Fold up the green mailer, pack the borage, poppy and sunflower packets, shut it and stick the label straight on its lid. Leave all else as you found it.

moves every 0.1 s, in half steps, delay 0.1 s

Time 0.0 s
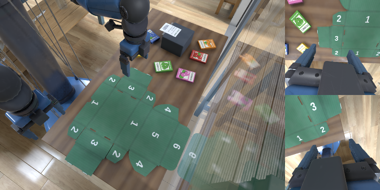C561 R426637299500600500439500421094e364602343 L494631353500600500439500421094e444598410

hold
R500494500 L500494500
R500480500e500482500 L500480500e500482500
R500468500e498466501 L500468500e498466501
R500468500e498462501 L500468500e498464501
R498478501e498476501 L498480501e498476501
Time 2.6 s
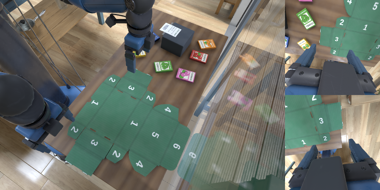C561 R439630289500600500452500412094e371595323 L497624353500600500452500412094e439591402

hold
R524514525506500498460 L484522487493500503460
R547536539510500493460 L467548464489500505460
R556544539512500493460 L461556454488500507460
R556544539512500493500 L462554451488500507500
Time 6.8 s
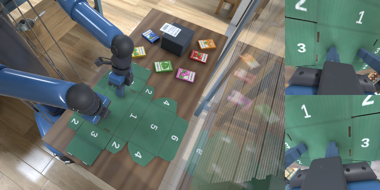C561 R465665318512597520454523414000e382594322 L478665341489597477453475415000e428594409

R504450468495500504500 L554450529511500495500
R508456433490502507500 L589458536516500491500
R512482406486502508500 L613484545521500489500
R511498393484500509500 L623498550526500489500
R513502392484500509500 L615500546523502488500
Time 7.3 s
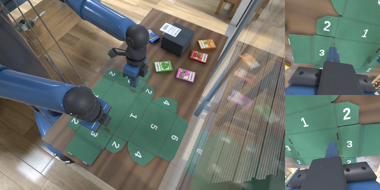C561 R466658308508599515453517414000e386593320 L492658348494599486453485413000e436592405

R513502392482500510500 L572500530514502492500
R510498402484500509500 L524500511
R505496441489500505500
hold
hold
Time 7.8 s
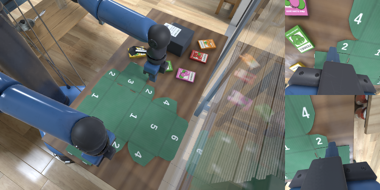C561 R470658280500600501452501412000e397588311 L512658356500600500451499413000e446588400

hold
hold
hold
hold
R500500500 L499500498
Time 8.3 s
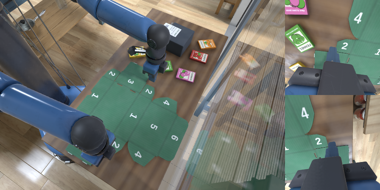C561 R470658280500600500452500412000e397588312 L512658356500600500451500413000e446588400

R500500500 L499500498
hold
hold
R503520501 L503520501
R503540501 L503538503
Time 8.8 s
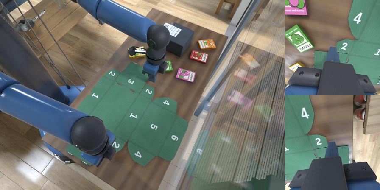C561 R470658279500600500452500412000e397588312 L512658355500600500451500413000e446588400

R503538501 L503536503
R501528502 L502526499
R500520500 L500520500
R500514500 L498514501
hold
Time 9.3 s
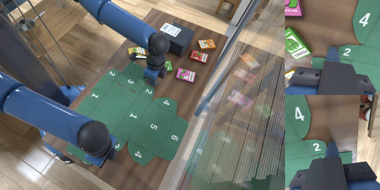C561 R470666280500600500452500412000e399587311 L512666355500600500451500413000e448587399

L498510501
hold
hold
R504506509 L492506492
R510504518 L488502483
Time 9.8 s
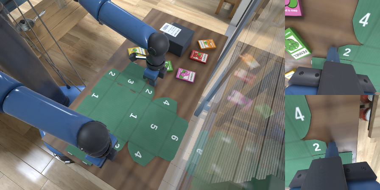C561 R470666280500600500452500412000e400587311 L512666355500600499451500413000e448587399

R509502516 L488502483
L497500493
R506496508 L497494493
R507488510 L496488491
R507478510 L493480490
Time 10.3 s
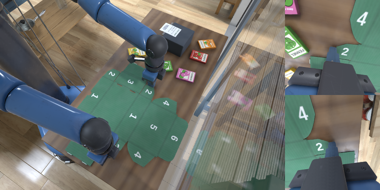C561 R471666281499600499452499412000e400587311 L511666354501600501452501413000e448587398

R506474513 L490474487
R507472517 L489472485
R506476515 L492474486
R499492498 L500490500
R490510482 L510510518
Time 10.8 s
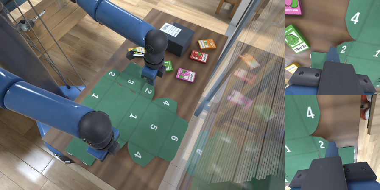C561 R472660283500600498452498413000e399588312 L511660352501600501452501412000e446587398

R490528482 L510530519
R494538492 L504540509
R500526504 L496526495
R506506513 L493506488
R509486516 L495498489
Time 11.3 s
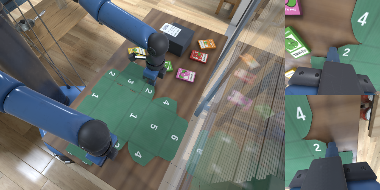C561 R471666281500600500452500412000e399587311 L512666355500600500451500413000e448587399

R509472516
R512468523
R516470532
R523480543
R526494550
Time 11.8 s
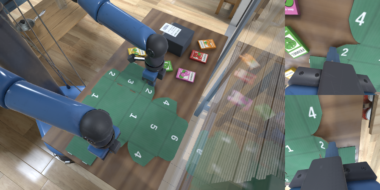C561 R473658285500600499452499413000e399588313 L511665354501600500452500413000e448587398

R528510555
R531512552
R526520545
R520526537
R513524525
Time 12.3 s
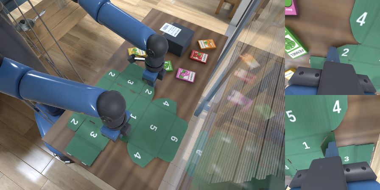C561 R481661298500600499452499412000e404586317 L511666353500600500451500413000e448587398

R506520515 L497498499
R502512506 L496486495
R502506504 L493474490
L489470479
L485472470
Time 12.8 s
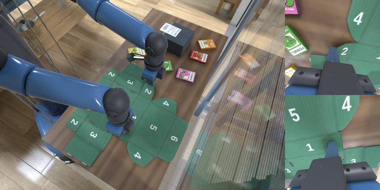C561 R482664302500600499452499412000e407585317 L510662352500600500452500413000e447587398

L479480461
L473492453
L469510443
L474512444
L475520452
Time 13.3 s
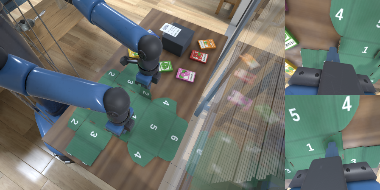C561 R483664302500600499452499412000e407585317 L505658342500600500451500413000e445587394

L480528463
L487526475
L492522486
hold
L501504497
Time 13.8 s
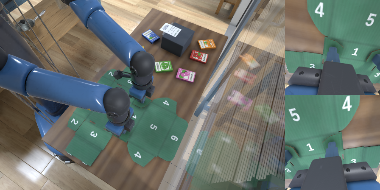C561 R483664302500600500452500412000e407585317 L500664334500600500451500413000e446584389

hold
hold
R497454499 L500452500
R487410499 L493408509
R444424502 L467424545
R398466505 L440466582
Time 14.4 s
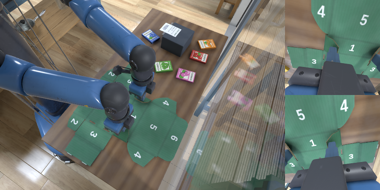C561 R482655302500600500452500412000e403587318 L499654334500600499451500413000e444586392

R374496502 L429496602
R373514498 L432514605500498500500
R378530494 L438532605
R387542490 L447544601
R397548488 L455548593
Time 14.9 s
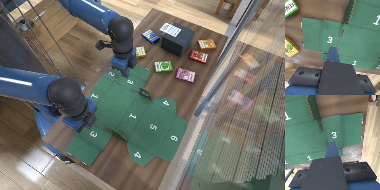C561 R451654302501600500452500412000e374595323 L482654359500600499452499412000e423595414

R411548490 L460546580
R446542495 L475542548
R480534498 L490534517
R497520499 L499520503
hold
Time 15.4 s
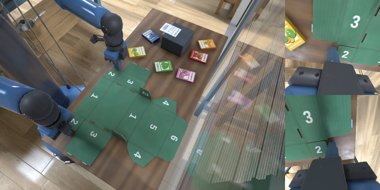C561 R432665300500600500452500412000e358595328 L474665376500600499452499412000e411595424

hold
R507504510 L495502489
R510504518 L490502482
R507504517 L493502483
R507502510
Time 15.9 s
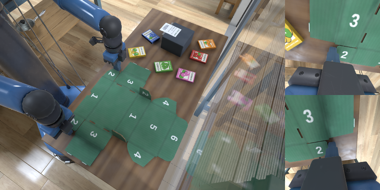C561 R432666301500600499452499412000e358595328 L473666375500600500452500412000e411595424

R506496508 L499496492
R507488510 L496488491
R507480512 L495478489
R508474514 L494474487
R509472516 L493472483
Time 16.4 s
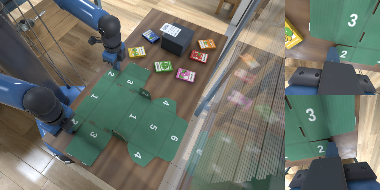C561 R433664302499600498452498412000e358595328 L472664374501600501452501412000e411596425

R508474514 L492474486
R501490497 L500490500
R492510482 L509510516
R490528482 L512528517
R495538493 L506538508
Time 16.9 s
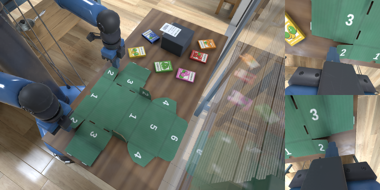C561 R433660302500600499452499412000e357595328 L473660375500600500452500412000e411596425

R502526506 L497526497
R508506514 L493508488
R508486514 L495500489
R508474514
R512468523
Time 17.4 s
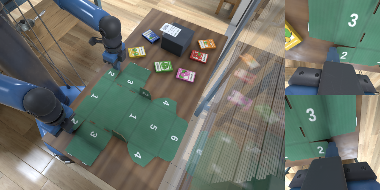C561 R433664303500600499452499412000e358595328 L472666374500600500452500412000e411595424

R518470532
R524480540
R528492549 L498500494498500501500
R532510558
R531512552
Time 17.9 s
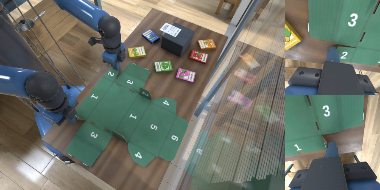C561 R436657309500600499452499412000e359596327 L472665374500600500452500412000e411596424

R526518545
R520526537
R513526525
R508520514 L499498498
R503512507 L498486494
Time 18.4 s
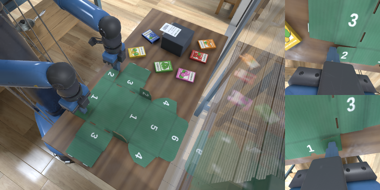C561 R443663322500600499452499412000e364596326 L472666374500600500452500412000e411596425

L493474490
L490470481
L484472472
L479478461
L473492453
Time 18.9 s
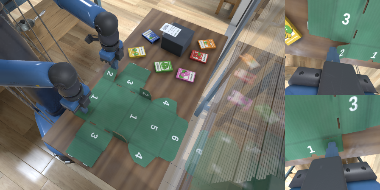C561 R444664322500600499452499412000e365596326 L471659371501600500452500412000e411595425

L468510444
L472512445
L476518454
L482526462
L487526475
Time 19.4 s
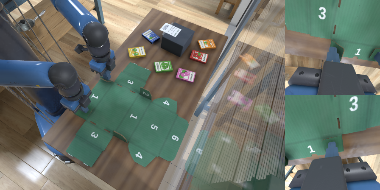C561 R444664323500600500452500412000e365596326 L463660358501600500452500412000e415596421

L494522485
L497512493
L499504498
L499504498
hold
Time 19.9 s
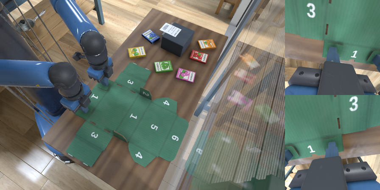C561 R444664323500600499452499412000e365596326 L461664354500600500452500412000e417596420

hold
R502458499 L499454498500502500500
R510418498506500498500 L500410500500510500500
R548434495523498488500 L500418504500536500500
R586474498541498478500 L500450511501562502510
R601504522544498477500 L504474514501574502500
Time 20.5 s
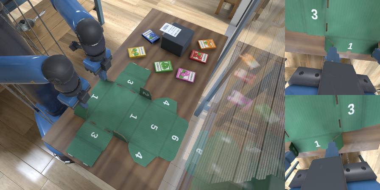C561 R447654323502600504452504412000e367596326 L461652354501600499446500416000e416596420

R598524552537498480500 L507490512500576500523
R594532567532500482500 L507498512500576500500
R583532567528500484500 L506500513500576500537
R553532547519500490500 L506500513500574500500
R523534523508500494500 L507502512499574498523
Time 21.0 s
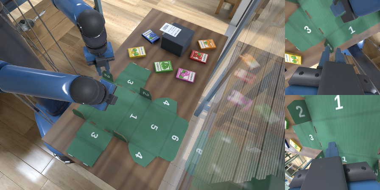C561 R475659335521589540458545421000e384593323 L463648357500600499403499478028e415596422

R505532507 L507506512499576498500
R498530501 L507514512502572499504
R498518501 L508528508502554499500
L508538503500532500500
R498516501 L506526499500514500500
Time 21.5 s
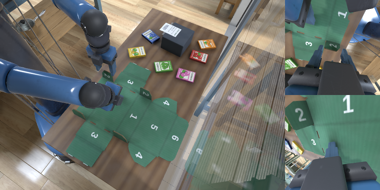C561 R478664338524587544460550423000e388592323 L464651360500600500409500541054e414596422

L506510498
hold
hold
hold
hold
L503500501
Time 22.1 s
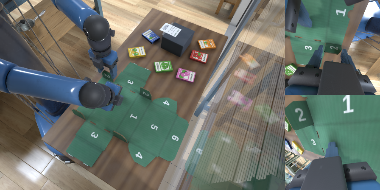C561 R478665338524587544460550423000e388592323 L465654360500600500412500547054e415596422

L504500500
hold
hold
hold
L511500495
L522498491
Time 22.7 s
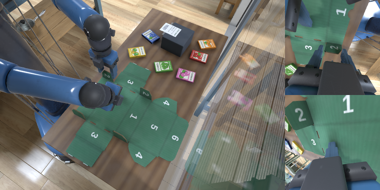C561 R478665338524587544460550423000e388592323 L465654360500600500412500547054e415596422

L524494490
L525488487
R498516501 L530488483
L535490481
L541494478
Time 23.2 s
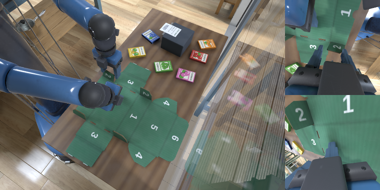C561 R478665338524587544460550423000e388592323 L469652359499600500412499547055e418596418

L544498477
L546506476
L544512477
L543520479
L540524481
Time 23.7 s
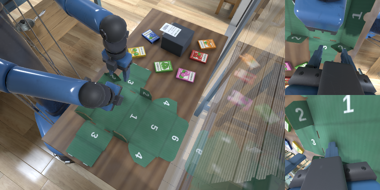C561 R478665338524587544460550423000e388592323 L479649353499600500412499547055e425595410

L532526484
L527526486
L517522493
L510512498499500498527
L520486491501500502500
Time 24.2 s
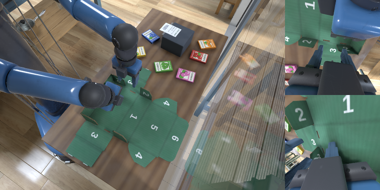C561 R478665338524587544460550423000e388592323 L487652349499600500412499547054e431593405

L538464482502500506538
L558474469504500509500
L564502466507500512500
R498516501501500502500 L543526477506500508500
L514536492
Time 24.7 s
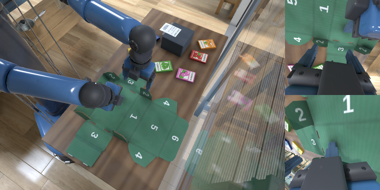C561 R478665338524587544460550423000e388593323 L497648343492600504412491547092e444588395

L501524502
L501508502
L502502499
hold
hold
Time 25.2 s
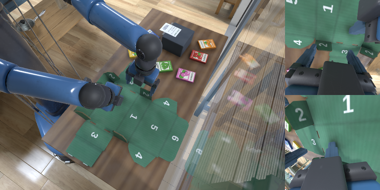C561 R478665338524586544460551424000e388592323 L499653343491600505412490547092e446586393

hold
L493502505
L486500508
L482498510
L481496512
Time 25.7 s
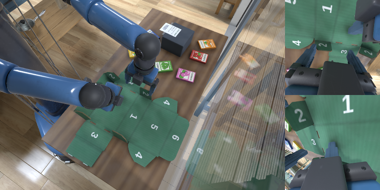C561 R478665338524586545460551424000e388592323 L498652343492600504412491547093e444587394

L480496513
L476498515
L472498516503502507500
L470498517504502509500
L469502520507500510500
